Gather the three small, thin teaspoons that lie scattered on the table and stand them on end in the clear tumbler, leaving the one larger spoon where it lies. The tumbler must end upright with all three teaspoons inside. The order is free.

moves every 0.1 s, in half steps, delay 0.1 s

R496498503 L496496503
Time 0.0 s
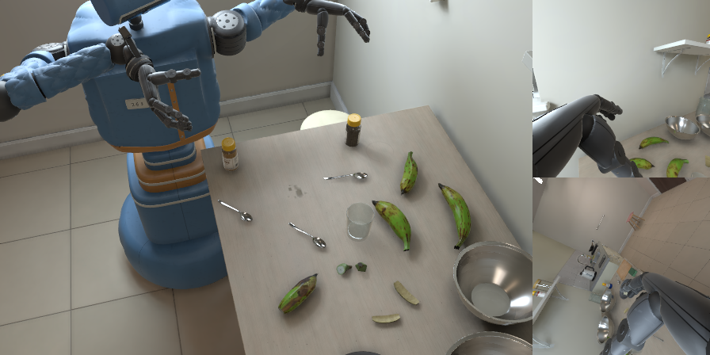C549 R449702483598503481481541411096t517487622i529606624m506607625r482607621e338705489 L539714544527574438404528492096t517513622i529394624m506393625r482393621e528721637

Lm500502500
Lm500519499r501511502
R497496501 L497498501m500544486r504542495
Li500501500m500555464r505563468
Lm500541458r504551450
Lm500517470r501523457
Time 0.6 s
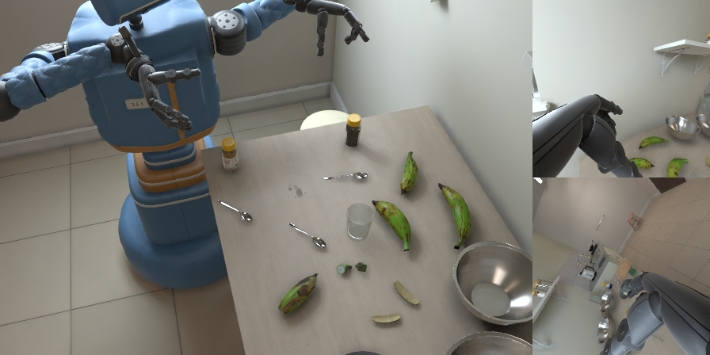C549 R449702483598503481481542411096t517487622i529606624m506607625r482607621e338705489 L539714544527574438404528492072t517513622i529395624m506452592r487457591e528721637

Lm500504487
Lm500501494r500501493
Li500501501m500500495r500499495
L503500499501502498500t500494502i499511502
L509504491503506499500t500489502i498516500
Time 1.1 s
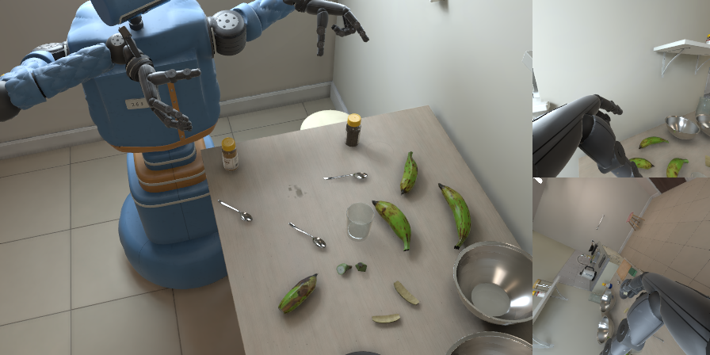C549 R449702483598503481481542411096t517487622i529606624m506607625r482607621e338705489 L540714544527574438404528492068t517512622i529398625m506456575r487460567e528721637

L518512480507510499500t500488501i499513498
L527522471512516497500t500489499i499510492
L531534462515522496500t500490494i499511486
L531544457518528495500t500488487i499511487
L524552458520530496500t500488485i499510492
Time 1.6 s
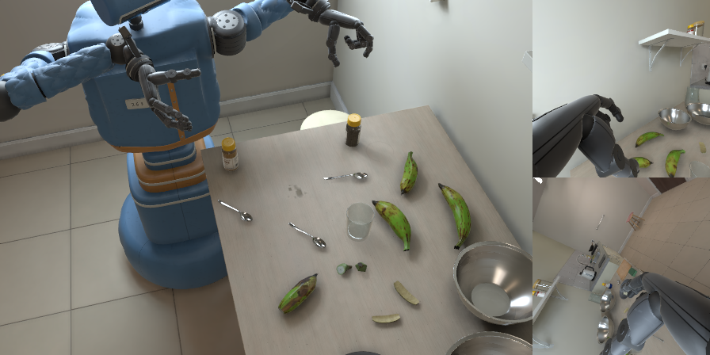C549 R449702483598503481481542411096t517487622i529606624m506607625r482607621e338705489 L547723535518581444405530513036t517491618i527422611m506456575r487460567e528722637

L513558464520530496500t500490490i499510498
L499562469520530496500t500490496i499505500
L490566473520530494500t500490499i499505500
L485570475520530494500t500496499i500504499e509506485
L480572477520530496500i500503500
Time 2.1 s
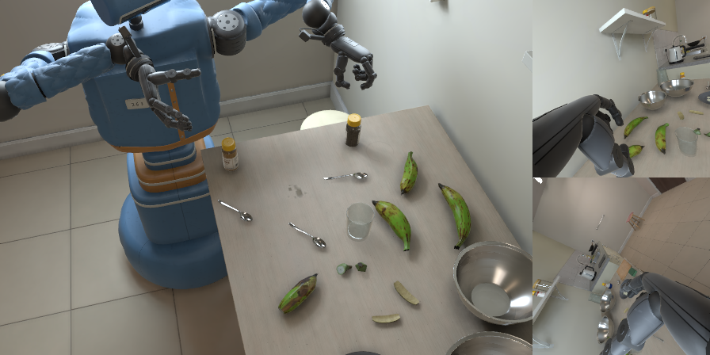C549 R449702483598503481481542411096t517487622i529606624m506607625r482607621e338705489 L548739527508589455413528541016t517477608i526432609m506456575r487460567e528722636

L477574478520530496500t500499500
L477576478520530496500t500498500
L477578478520530496500t500501500i500501500
L475580477520530496500t500498499i500503498m500501499r500500499
L474580479520530496500t500498500i500500499m500501500r500499500
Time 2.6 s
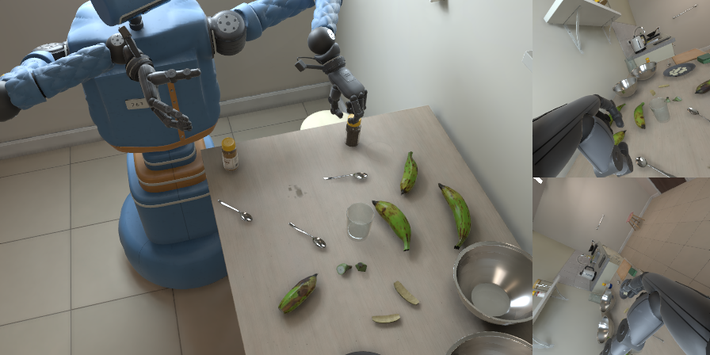C549 R449701483598503481481542411096t517487622i529606624m506607625r482607621e338705489 L542761521501596472430520569014t517476608i526434609m506456575r487460567e532723631

L474580479520530496500t500498500i500501500r500500499
L476582480520530496500i500498501r500500501
L476582480520530496500i500499501
L476576480520526496500
L479566483515522496500
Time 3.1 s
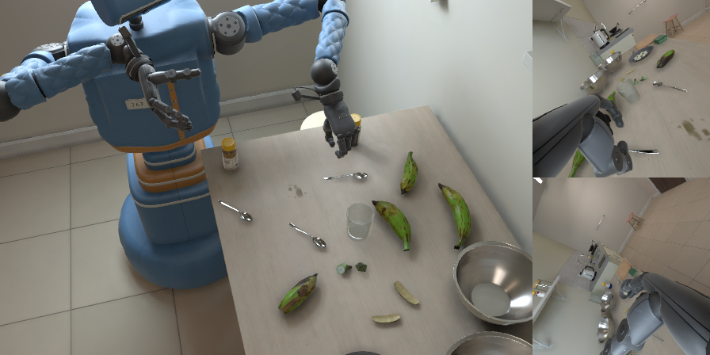C549 R449702483598503481481542411096t517487622i529606624m506607625r482607621e338705489 L536787515499600493455506589012t517474607i526434609m506457575r487460567e538729617

L484548488511518496500
L490530493508512497500
L493514497504506500500
L496504500
L497498501
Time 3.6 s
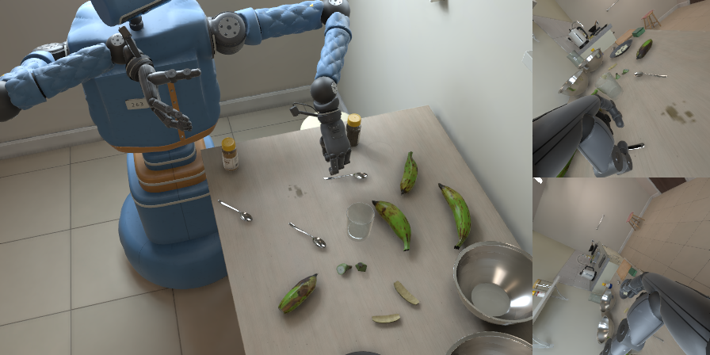C549 R449702483598503481481542411096t517487622i529606624m506607625r482607621e338705489 L534795513500600500464500593012t517474607i526434609m506457575r487460567e540733612

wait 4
L496492503
hold
hold
hold
L499506502
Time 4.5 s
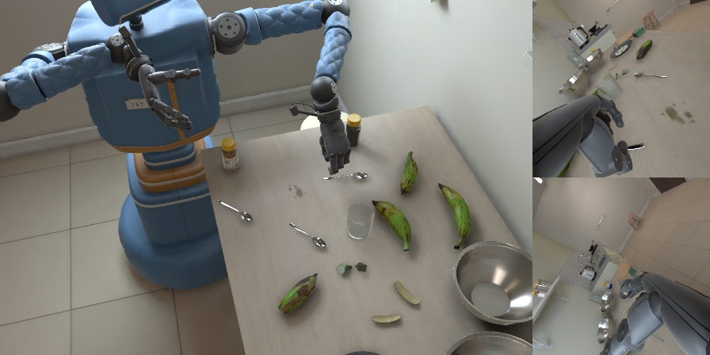C549 R449702483598503481481542411096t517487622i529606624m506607625r482607621e338705489 L533795513500600500464500593012t517474607i526434609m506457575r487460567e540733612

L501516503
L500530504
L500540504
L500546504
L500544504501498498500
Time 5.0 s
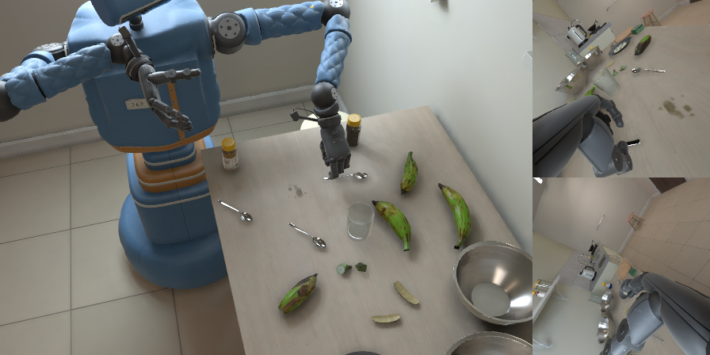C549 R449702483598503481481542411096t517487622i529606624m506607625r482607621e338705489 L534803513500600500464500593012t517474607i526434609m506457575r487460567e540734611

L498534504
L497524501
L499514502
L499508502
hold
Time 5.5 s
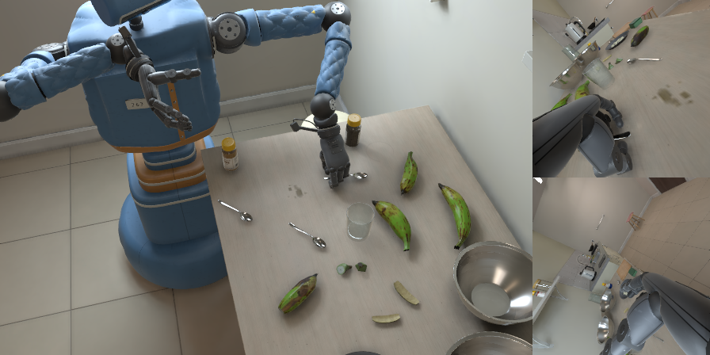C549 R449701483598503481481542411096t517487622i529606624m506607625r482607621e338705489 L534810513500600500464500593011t517474607i526435609m506457575r487460567e540736609

Lt500500501
Li500499501
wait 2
L498502504
L498500504t500498501i500502501
L498500504500500500500t500495501i500504501
L498500504i500505500
Lt500497500i500505500
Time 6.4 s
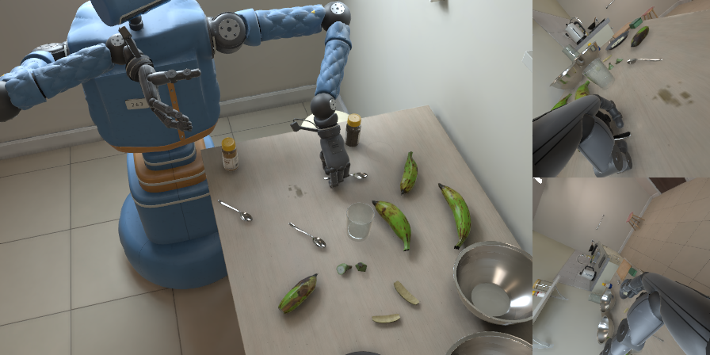C549 R449702483598503481481542411096t517487622i529606624m506607625r482607621e338705489 L534810513500600499464501593007t518470608i525437609m506457575r487460567e540736609

Li500505500
Lt500499500i500505500
Lt500498500i500505500
Lt500497500i500505500
Lt500496500i500504500
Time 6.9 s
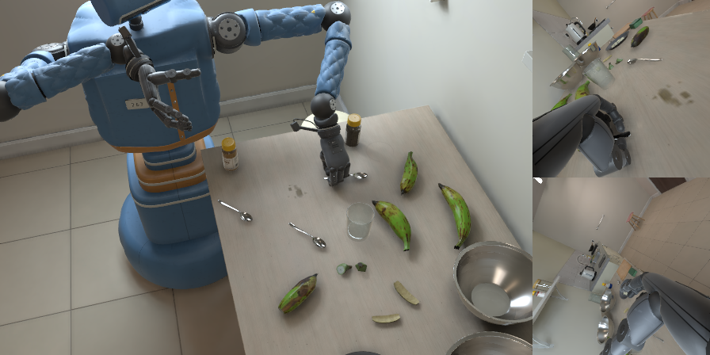C549 R449702483598503481481542411096t517487622i529606624m506607625r482607621e338705489 L534810514500600500464501593001t518468607i525444608m506457575r487460567e540736610

Li500504501
Lt500501500i500500501
Lt500498499i500502498m500500499r500500498
Lt500497499i500503498m500500497r500500497
Lt500496499r500500497
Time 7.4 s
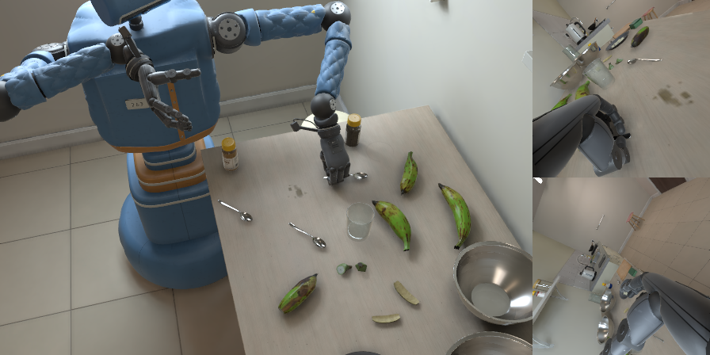C549 R449702483598503481481542411096t517487622i529606624m506607625r482607621e338705489 L534810513500600499464501593000t518466607i524448609m506457575r487460567e540736609

Lm500500497r500500497
Lm500500497r500500497
Lm500500497r500500497
hold
L498496504m500500497r500500497
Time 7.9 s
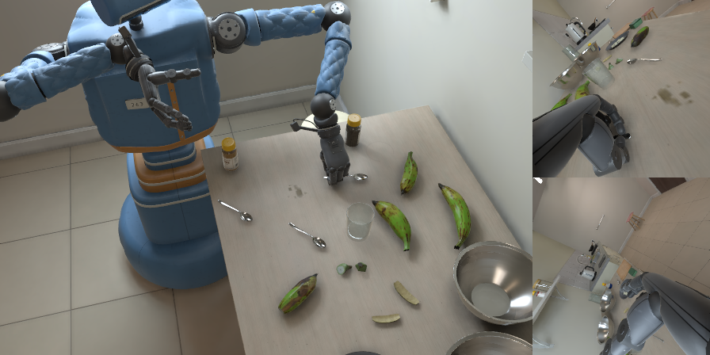C549 R449701483598503481481542411096t517487622i529606624m506607625r482607621e338705489 L534810514500600500464500593000t517465607i524448608m506457569r487460561e540736610

L498492504
L497484501
L497476501i500504498m500499498r500499499
L497464501
L497452501
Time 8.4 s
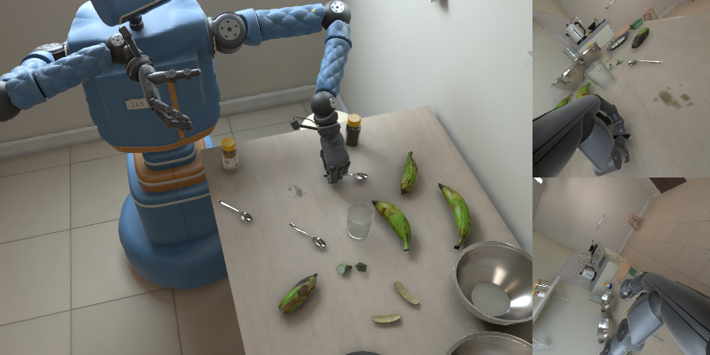C549 R449702483598503481481542411096t517487622i529606624m506607625r482607621e338705489 L534808514500600500464500593000t517465607i524448609m506456566r487459559e540735610

L499444502
L499442502
L497452501
L497466501
L497482501
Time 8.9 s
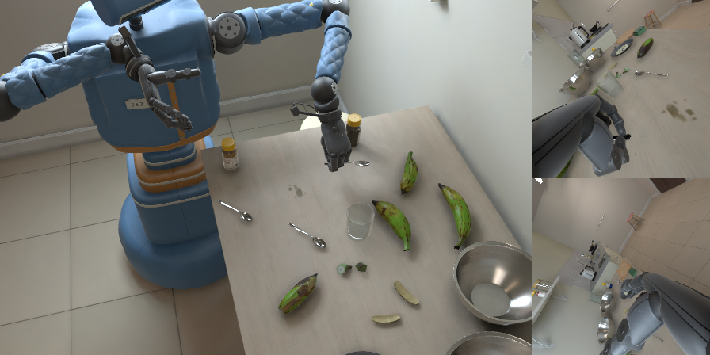C549 R449701483598503481481541411096t517487622i529606624m506607625r482607621e338705489 L534795514500600500464500593000t517465607i524449609m506456565r487459558e540732613

hold
hold
hold
hold
L499492497498498504500
L501486489497494507500
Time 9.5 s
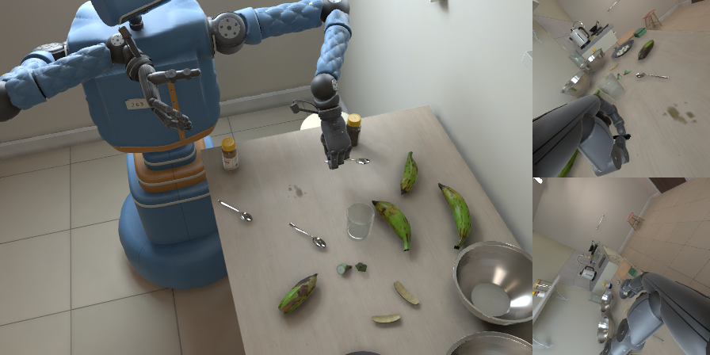C549 R449702483598503481481542411096t517487622i529606624m506607625r482607621e338705489 L534793514500600500463500593000t517465607i524449609m506456565r487459558e539732613

L503476479493488510500
L505470471491484514500
L506464463487482518500
L506460459485478522500
L507458457484476524500
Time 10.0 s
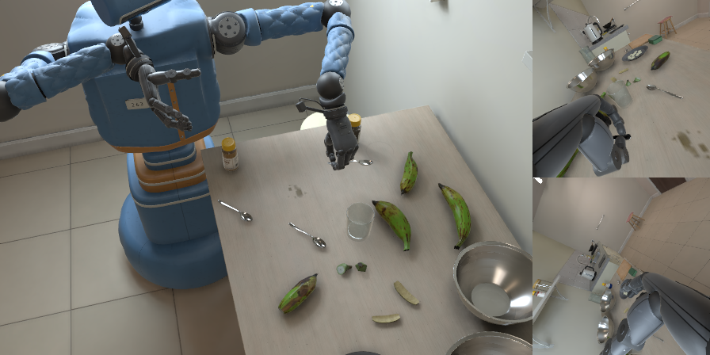C549 R449702483598503481481542411096t517487622i529606624m506607625r482607621e338705489 L536786506487599490451502587000t517465607i524449609m506456565r487459558e540734610

L508460455484476524500
L506462454484478524500
L505462456484478524500
L507464457483476523500
L505468456484476524500
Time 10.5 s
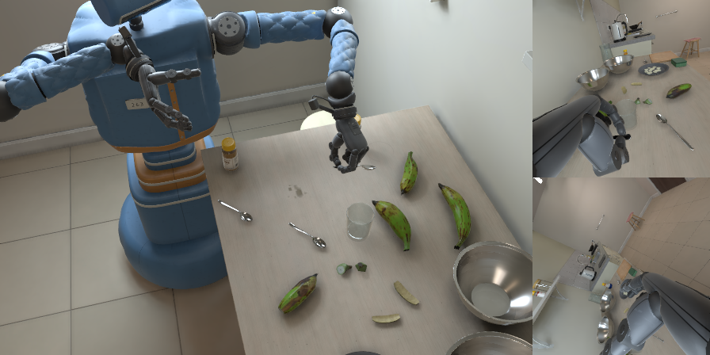C549 R449702483598503481481542411096t517487622i529606624m506607625r482607621e338705489 L538775491468590469431500573000t517465607i524449609m506456565r487459558e541738603

L505470456484476524500e502512468
L506470454484476524500e501510470
L505470456483476523500e500510467
L505474456484476524500
L505472456484476524500
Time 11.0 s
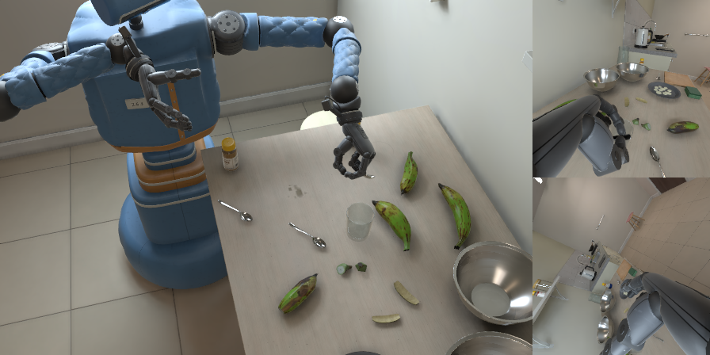C549 R449702483598503481481542411096t517487622i529606624m506607625r482607621e338704489 L540767478458575449417492556000t517465608i524449608m506456565r487459558e542741595

L505472456484476524500
L503474455484478524500
L503476455484478524500
L503482455484476524500
L504486458485476522500
